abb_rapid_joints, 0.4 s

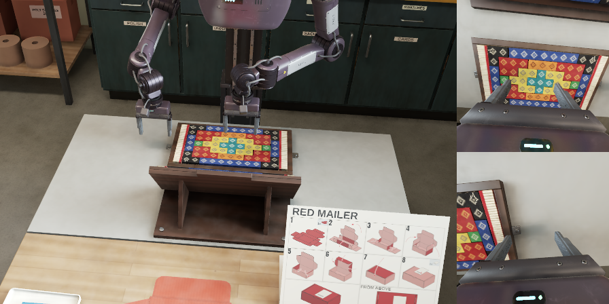R joints -44 11 15 116 -50 -65 43, 197 -290 59, 0 0 -100, 0 -100 0, 91. L joints -16 15 -45 114 -21 -92 67, 230 11 118, 0 0 -100, 0 -100 0, 90. Torso joints 930. Base. Camera 1619 49 1204, -76 -4 -65, -8 100 2
T_ROB_R: MoveAbsJ [-43.9,10.9,15.4,115.5,-49.9,-65.5,43.5], vmax, fine, tool0;
T_ROB_R: g_MoveTo 90.5;
T_ROB_L: MoveAbsJ [-15.8,15.0,-44.6,114.2,-20.7,-92.5,67.0], vmax, fine, tool0;
T_ROB_L: g_MoveTo 90.2;
Set_torso [929.9];
Set_base [0.0,0.0,0.0];

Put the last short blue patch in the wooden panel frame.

Stop;
